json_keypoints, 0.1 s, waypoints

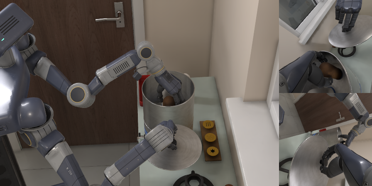R 527 -304 302, 50 2 -87, -4 100 0, 23, tips 15 27 124, 24 64 124, 6 66 125, -10 43 56, -22 41 51. L 590 -104 295, 0 1 -100, -62 79 1, 56, tips 15 -11 124, 24 -82 125, 6 -82 125, -9 -40 65, -22 -39 59. Base. Camera 161 -1295 1569, 18 70 -69, 95 -30 -5
{"right": {"points": [466.7, -306.2, 405.9, 527.7, -325.7, 302.1, 526.0, -282.3, 302.0], "thumb": [15.0, 26.6, 124.1], "index": [24.0, 64.1, 124.5], "middle": [5.9, 66.0, 124.5], "ring": [-10.0, 42.9, 55.9], "little": [-21.8, 41.4, 50.8]}, "left": {"points": [590.4, -104.2, 414.6, 566.6, -73.7, 294.8, 613.7, -133.4, 294.4], "thumb": [14.9, -10.9, 124.4], "index": [23.5, -82.1, 125.4], "middle": [6.5, -81.9, 125.0], "ring": [-9.4, -40.1, 65.4], "little": [-21.6, -39.1, 59.1]}, "base": [0.0, 0.0, 0.000]}

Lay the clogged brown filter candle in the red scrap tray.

{"right": {"points": [467.0, -305.9, 406.8, 527.4, -318.5, 302.8, 526.3, -288.8, 302.8], "thumb": [14.4, 41.5, 120.1], "index": [22.7, 59.7, 124.0], "middle": [6.3, 57.1, 121.5], "ring": [-10.1, 42.5, 56.0], "little": [-21.3, 41.2, 50.9]}, "left": {"points": [590.4, -104.3, 414.2, 569.8, -86.1, 294.3, 611.0, -120.8, 294.1], "thumb": [15.0, -23.2, 124.4], "index": [23.5, -69.9, 125.3], "middle": [6.5, -70.2, 125.0], "ring": [-9.4, -40.2, 65.5], "little": [-21.5, -39.6, 58.5]}, "base": [0.0, 0.3, 0.000]}
